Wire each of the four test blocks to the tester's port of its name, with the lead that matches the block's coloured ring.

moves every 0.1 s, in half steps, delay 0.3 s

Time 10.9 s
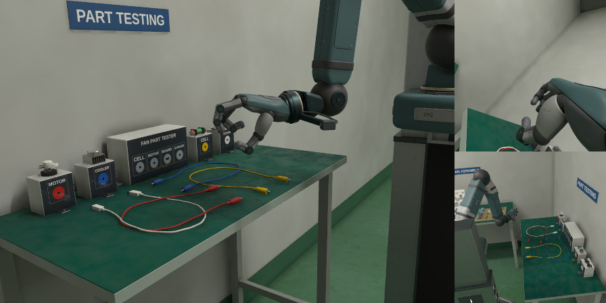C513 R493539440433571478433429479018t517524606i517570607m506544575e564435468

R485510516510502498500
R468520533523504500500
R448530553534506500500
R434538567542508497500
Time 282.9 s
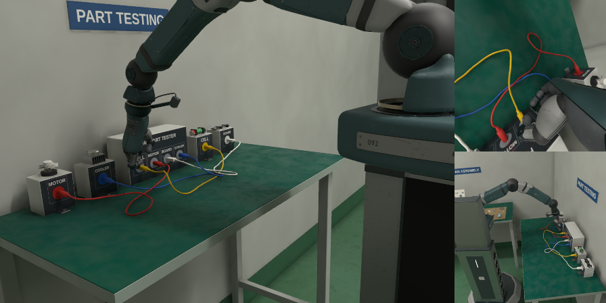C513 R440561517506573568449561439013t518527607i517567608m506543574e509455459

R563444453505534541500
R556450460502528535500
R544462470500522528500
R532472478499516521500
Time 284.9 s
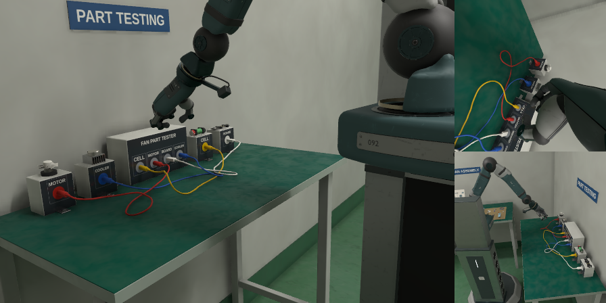C513 R461540500498571571408527471013t518527607i517566608m506543574e534424442

done
